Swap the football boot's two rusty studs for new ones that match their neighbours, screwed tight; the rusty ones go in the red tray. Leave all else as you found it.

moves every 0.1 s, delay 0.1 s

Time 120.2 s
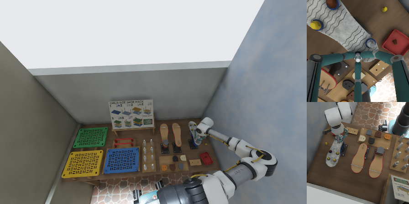C549 R602767365500600500529500404014t500487700i512507700m488507699e632655286

R499499499500499500500t500507497i491495496m508495497
Rt500510496i488493495m511494496
Ri488493495
R499498498500503500500m511494495
R499498498500513500500i488492495
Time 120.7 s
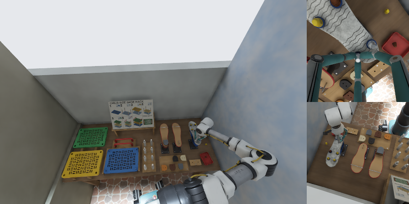C549 R602767365500600500533500406010t500489699i510506699m489506699e632655286

R499498498500527500500t500509497m512493495
R499498499500545500500i487493495
R499498499500559499500
R499498499500568499500m511492496
R499498498500571500500
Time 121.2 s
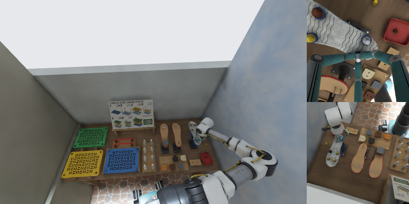C549 R602767365500600500489500401010t500489699i510505699m490507698e632655286

R499498498500572500500
R499498498500572500500
R499498499500573500500
R499498499500573500500
R499498499500573500500
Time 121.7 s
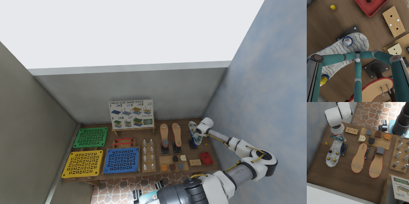C549 R602767365500600500409500459010t500489699i510505699m490506699e632655286

R499498499500572500500
R499498499500572500500
R499498499500572500500
R499498499500573500500i486494494m510492495
R499498499500573500500
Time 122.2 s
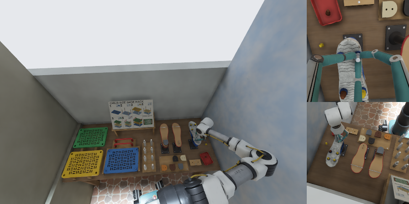C549 R602767365500600500420500560010t500489699i510505699m490506699e632655286

R499498499500573500500
R499498499500572499500
R499498499500572499500
R499498499500572500500
R499498499501572500500
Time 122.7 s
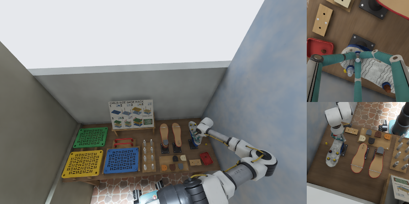C549 R602767365500600500513500599010t500489699i510505699m490506699e632655286

R500498499501573500500
R499498499500573500500
R499498499500573500500
R499498499500572500500
R499498498500569500500t500507497i490496496m508494496
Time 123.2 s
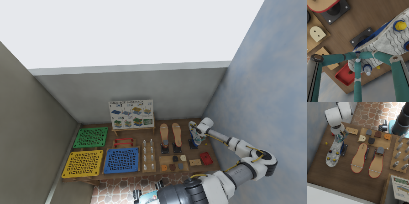C549 R602767365500600500593500537010t500489699i510505699m490506699e632655286

R499498498500553500500t500502499i497498499m503498499
R499498498500535500500t500499500i501500500m499500500
R499498498500517500500t500499500m499500500
Rt500498500i501501500m498501500
Rt500498500i501502500m498501500
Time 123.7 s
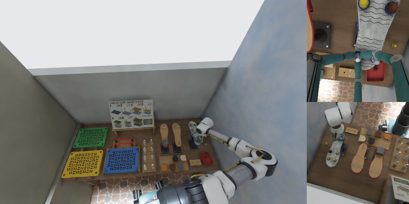C549 R602767365499600500595500468013t500487699i512506699m488507699e632655286

Rt500495500i504503500m496502500
hold
Rt500497500i503502500
R499498499500493499500
R499497499500481499500
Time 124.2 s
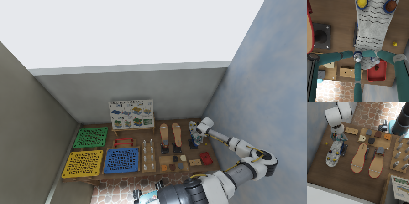C549 R602767365499600500594500466023t500482699i516509699m484509699e632655286

R499496499500464500500
R499496499500447500500
R500496499500435500500
R499497498500429500500
R499498498500428500500
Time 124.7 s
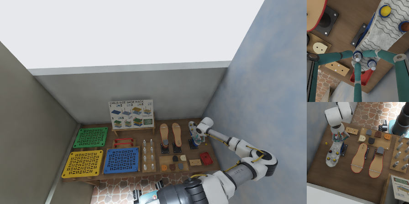C549 R602766365500600500598500520024t500481699i516509699m484509699e632655286

R499499498500427500500
R500499499500427500500
R500498499500427500500
R499498499500427500500
R499498499500427500500
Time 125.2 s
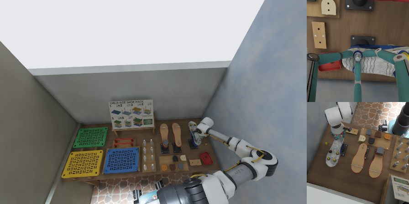C549 R602766365500600500530500595024t500481699i516509699m484509699e632654286

R499499499500427500500
R499499499500427500500
R499499499500427500500
R499498499500427500500
R499498498500427500500
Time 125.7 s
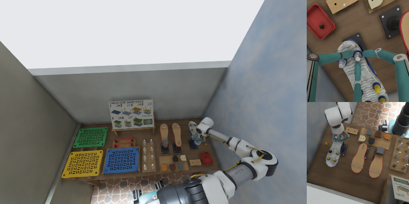C549 R602766365500600500431500572024t500481699i516509699m484509699e632654286

R499498498500427500500
R499499498500427500500
R499499499500428500500
R499499499500428500500
R499498499500427500500
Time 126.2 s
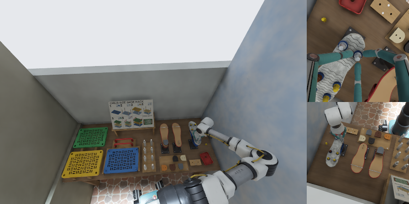C549 R602766365500600500403500475024t500481699i516509699m484509699e632654286

R499499498500427500500
R499500498501427500500
R499501498501427500500
R500501499501427500500
R499501499500437500500t500504500i496498500m503498500
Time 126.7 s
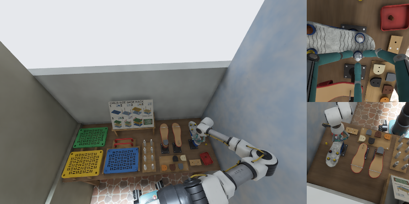C549 R602766365500600500475500403024t500481699i516509699m484509699e632654286

R499500499500456500500
R499499499500475500500t500504500i496498500m503498500
Rt500504500i496498500m503498500
Rt500504500i497498500m503498500
Rt500499500i500499500m500501500
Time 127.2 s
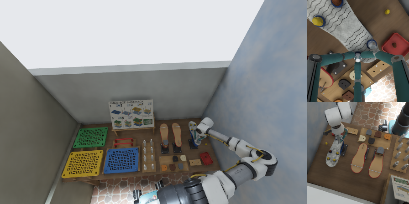C549 R602767365500600500536500407014t500487699i511507699m488507699e632655286

Rt500503498i495497497m505498498
Rt500508497i490494496m510495496
R499499499500502500500t500506498i491495497m508495497
R499498499500512500500
R499498498500527500500i492495497m508496497
R499498498500545500500t500506498m508495497
